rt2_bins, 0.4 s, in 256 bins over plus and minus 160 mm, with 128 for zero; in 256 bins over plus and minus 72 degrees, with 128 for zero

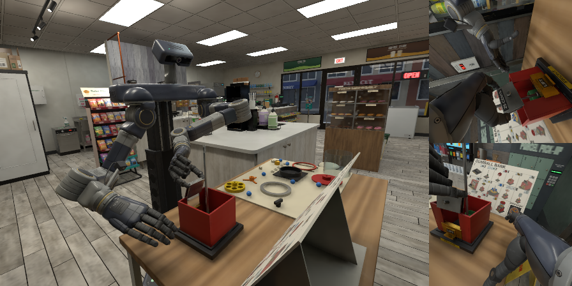R 455 -397 974, 17 50 -85, 96 11 26, 96, tips 15 -33 110, 21 126 110, 4 127 112, -12 127 108, -30 122 87. L 452 -250 1061, 88 6 -47, -10 99 -6, 40, tips 13 -9 124, 13 -84 125, 6 -45 63, -10 -43 56, -22 -42 51. Base. Camera 895 -627 1314, -66 72 -22, 74 67 -4

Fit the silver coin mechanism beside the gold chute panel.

0 128 128 128 128 128 128 0 128 128 128 128 128 128 128 128 128 128 128 128 128 128 128 125 127 127 131 125 115 188 128 128 128 128 128 128 128 128 128 128 128 128 128 128 128 128 128 128
